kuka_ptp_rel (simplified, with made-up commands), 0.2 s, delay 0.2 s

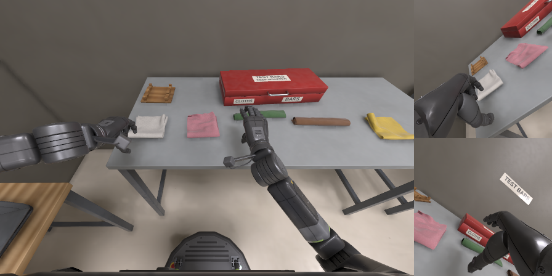R joints 10 24 -30 128 -27 -54 46, 489 -134 979, 74 3 -67, 67 3 74, 96, tips 15 -12 123, 21 106 124, 4 106 125, -12 107 122, -28 103 103. L joints 108 76 -115 139 38 -61 75, 408 260 992, 21 -2 -98, -98 6 -21, 40, tips 15 -9 124, 15 -84 125, 6 -44 74, -10 -40 66, -21 -39 59. Torso joints 311. Base. Head 0 49. Camera 79 5 1397, 64 0 -77, 0 -100 0

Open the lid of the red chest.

R: PTP_REL {A1 -0.06, A2 -0.15, A3 -0.18, A4 0.26, A5 -0.27, A6 -0.23, A7 -0.14}
L: PTP_REL {A1 0.05, A2 0.51, A3 -0.04, A4 0.24, A5 -0.06, A6 0.14, A7 -0.21}
L: GRIP(39.9)
SET_base({forward 36.9, left -40.9, turn_left 0.07})
